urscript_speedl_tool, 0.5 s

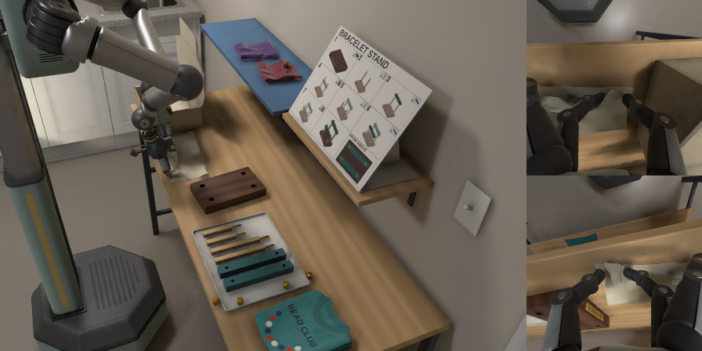R -306 1080 1402, 27 96 7, -26 0 97, 26, tips 0 -23 145, 23 103 129, 0 21 146, -23 103 129. L -356 1072 1617, 8 98 18, -30 -15 94, 22, tips 0 21 145, 23 -103 129, 0 -19 147, -23 -103 129. Base. Camera 1113, 2 61 79, 100 -3 0

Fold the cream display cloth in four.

speedl(in_tool([-0.008, -0.013, -0.064, 0.00, 0.00, 0.00]), a=5) # right
rq_move(202) # right
set_thumb([0.000, 0.000, 0.000]) # right
set_index([0.000, -0.002, 0.002]) # right
set_middle([0.000, 0.000, 0.000]) # right
set_ring([0.000, 0.000, 0.000]) # right
speedl(in_tool([0.035, -0.006, -0.051, 0.06, -0.01, -0.01]), a=5) # left
rq_move(209) # left
set_thumb([0.000, 0.000, 0.000]) # left
set_index([0.000, 0.001, 0.003]) # left
set_middle([0.000, 0.000, 0.000]) # left
set_ring([0.000, 0.000, 0.000]) # left
set_base([0.000, 0.000, 0.000])
